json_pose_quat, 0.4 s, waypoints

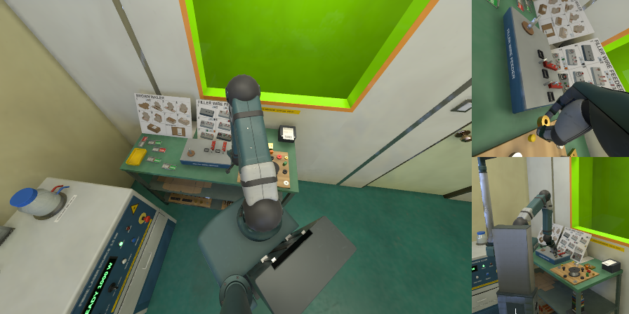R 440 -171 961, -3 -26 -97, 100 -9 -1, 8, tips 16 30 125, 15 62 126, 7 44 66. Base. Head -35 56. Camera -1 132 1797, 46 -32 -83, -57 -82 0
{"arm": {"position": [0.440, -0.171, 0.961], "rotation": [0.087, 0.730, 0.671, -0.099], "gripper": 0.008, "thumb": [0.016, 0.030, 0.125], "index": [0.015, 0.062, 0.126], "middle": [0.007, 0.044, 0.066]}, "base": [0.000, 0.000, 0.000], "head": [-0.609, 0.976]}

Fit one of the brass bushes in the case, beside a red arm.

{"arm": {"position": [0.553, -0.120, 0.992], "rotation": [0.094, 0.668, 0.733, -0.087], "gripper": 0.000, "thumb": [0.016, 0.038, 0.122], "index": [0.016, 0.055, 0.124], "middle": [0.007, 0.045, 0.065]}}
